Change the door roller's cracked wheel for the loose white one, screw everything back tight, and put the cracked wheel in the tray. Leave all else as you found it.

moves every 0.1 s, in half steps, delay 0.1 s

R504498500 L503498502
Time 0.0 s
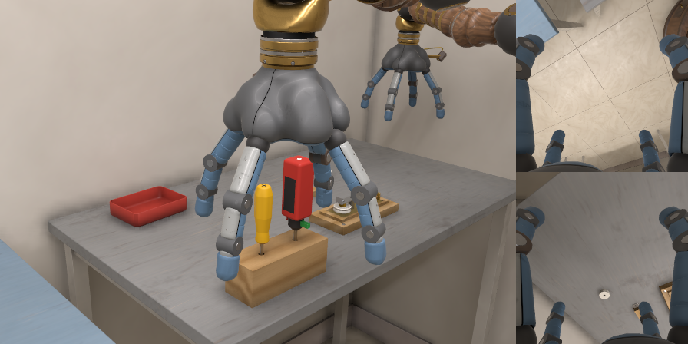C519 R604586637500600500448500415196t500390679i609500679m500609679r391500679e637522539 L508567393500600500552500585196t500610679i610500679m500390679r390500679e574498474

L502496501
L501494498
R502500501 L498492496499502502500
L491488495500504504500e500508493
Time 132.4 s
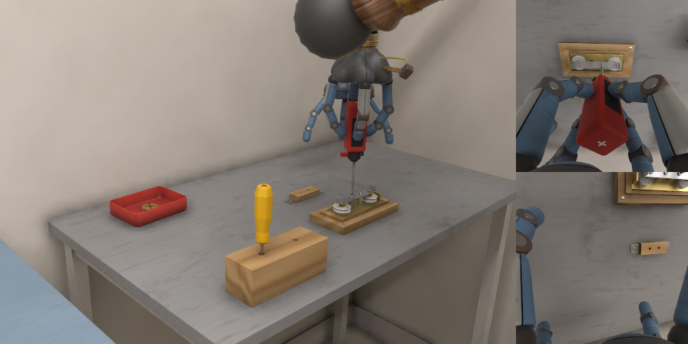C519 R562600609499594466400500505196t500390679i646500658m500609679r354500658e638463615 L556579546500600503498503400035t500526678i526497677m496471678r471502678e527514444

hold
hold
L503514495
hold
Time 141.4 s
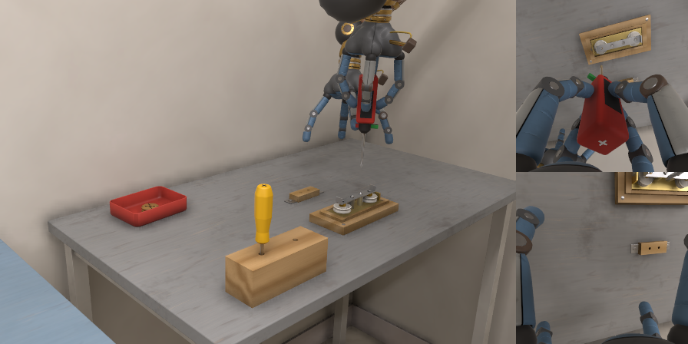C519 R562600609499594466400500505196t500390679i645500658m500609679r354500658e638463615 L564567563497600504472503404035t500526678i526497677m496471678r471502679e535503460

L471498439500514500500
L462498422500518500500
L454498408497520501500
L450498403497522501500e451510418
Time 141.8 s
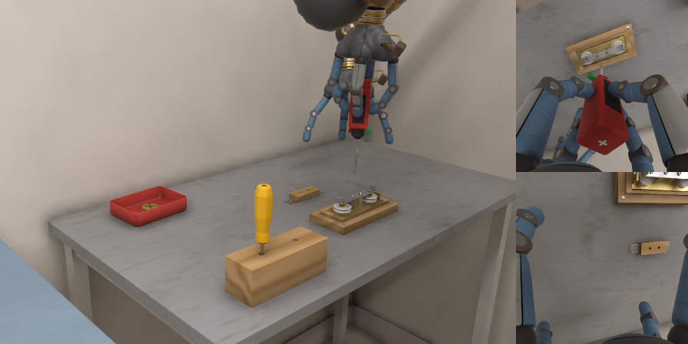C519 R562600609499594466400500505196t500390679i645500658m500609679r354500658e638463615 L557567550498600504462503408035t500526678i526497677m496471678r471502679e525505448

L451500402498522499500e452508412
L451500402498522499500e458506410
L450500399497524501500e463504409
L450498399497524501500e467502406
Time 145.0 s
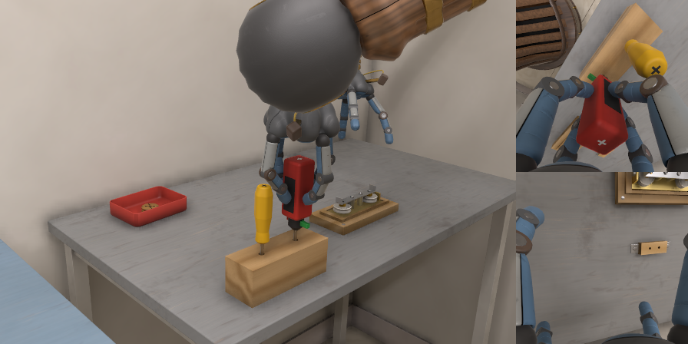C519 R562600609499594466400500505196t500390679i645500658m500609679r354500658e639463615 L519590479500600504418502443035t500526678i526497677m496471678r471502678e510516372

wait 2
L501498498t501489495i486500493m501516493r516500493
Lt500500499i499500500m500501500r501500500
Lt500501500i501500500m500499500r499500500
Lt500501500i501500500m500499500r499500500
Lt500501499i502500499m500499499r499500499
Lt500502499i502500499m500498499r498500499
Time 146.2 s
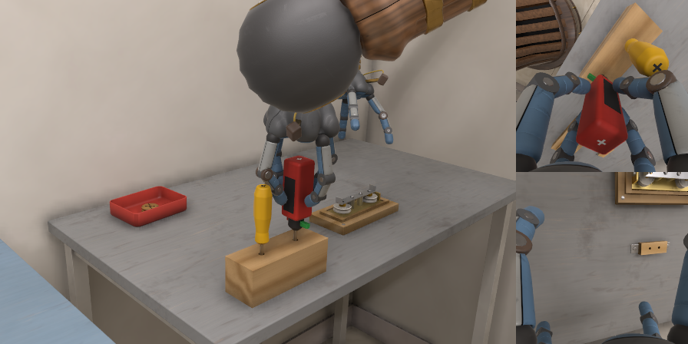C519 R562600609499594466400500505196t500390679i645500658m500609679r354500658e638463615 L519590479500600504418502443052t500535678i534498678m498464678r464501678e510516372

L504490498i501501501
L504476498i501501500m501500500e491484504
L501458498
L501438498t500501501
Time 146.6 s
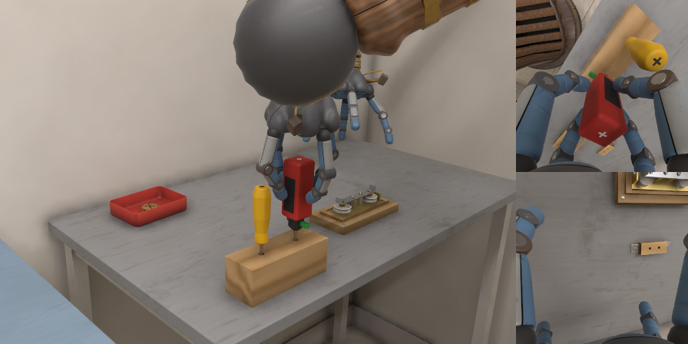C519 R562600609499594466400500505196t500390679i645500658m500609679r354500658e638463615 L519587479499600504418502443053t500536678i536500679m499464679r464500678e509515372

L501430498
L504432498
L506442494
L514456487
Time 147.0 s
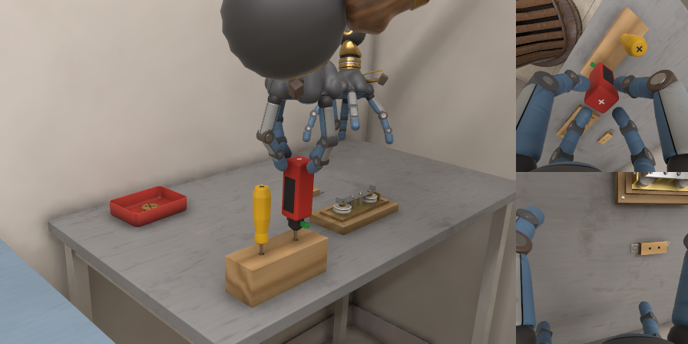C519 R562600609499594466400500505196t500390679i645500658m500609679r354500658e638463615 L519572479499600504418502443054t500537679i537500679m500463679r464500678e506509372

L518468481
L524474475
L526476471e497488485
L526478471
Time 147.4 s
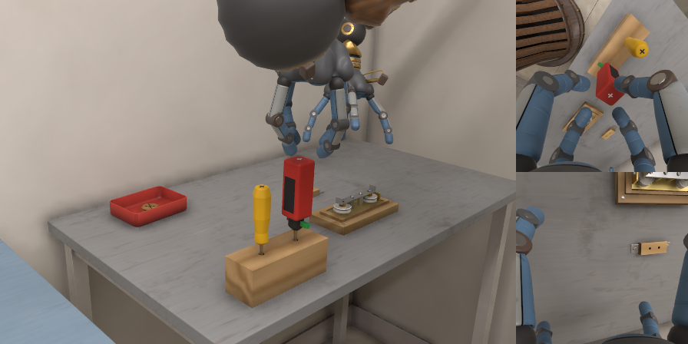C519 R562600609499594466400500505196t500390679i645500658m500609679r354500658e638463615 L523566475499600504418502443054t500537679i537500679m500463679r464500678e506507370

L528480472
L531482472
L527484474
L523486476
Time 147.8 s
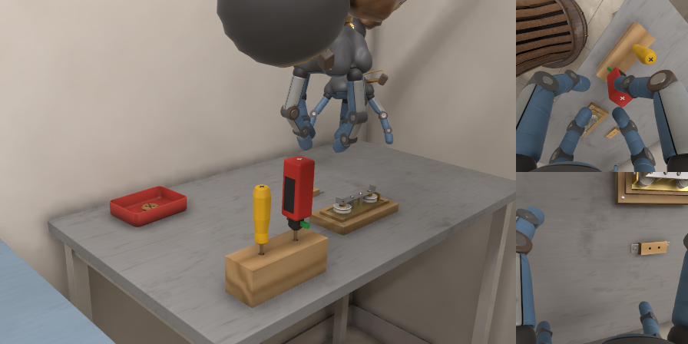C519 R562600609499594466400500505196t500390679i645500658m500609679r354500658e638463615 L529561469499600504418502443054t500537679i537500679m500463679r464500678e506505366

L516490481
hold
hold
hold
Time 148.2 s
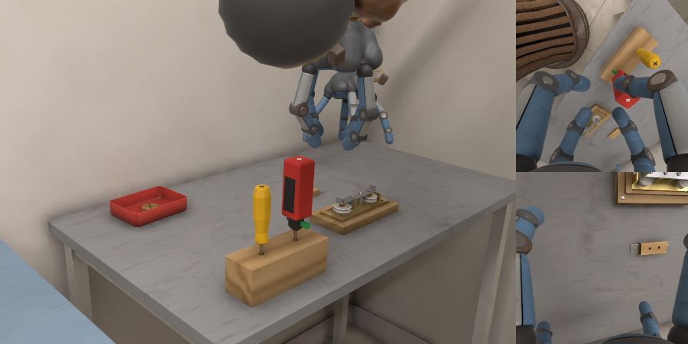C519 R562600609499594466400500505196t500390679i645500658m500609679r354500658e638463615 L531560466499600504418502443054t500537679i537500679m500463679r464500678e506505363

hold
hold
L504498498
hold
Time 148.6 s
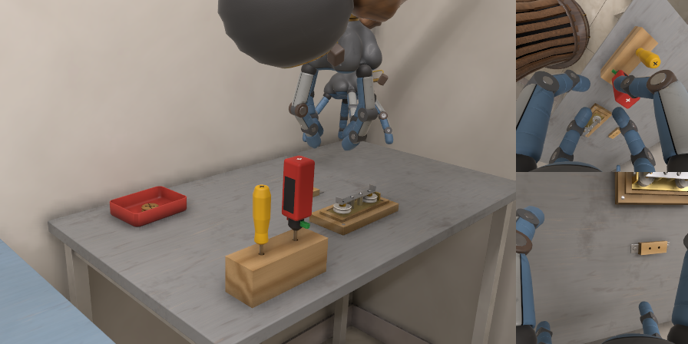C519 R562600609499594466400500505196t500390679i645500658m500609679r354500658e638463615 L531560466500600504418502443054t500537679i537500679m500463679r464500678e506505363

hold
hold
hold
hold
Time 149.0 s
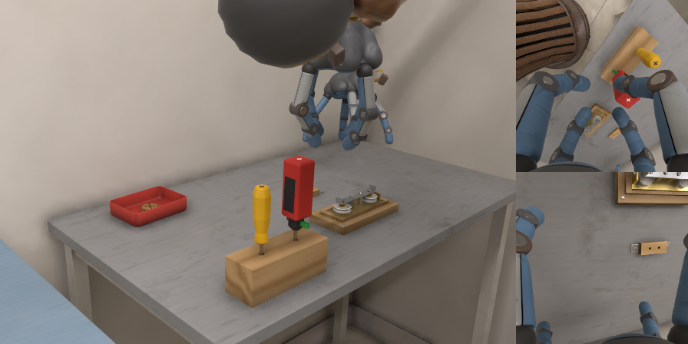C519 R562600609499594466400500505196t500390679i645500658m500609679r354500658e638463615 L531560466500600504418502443054t500537679i537500679m500463679r464500678e506505363

done
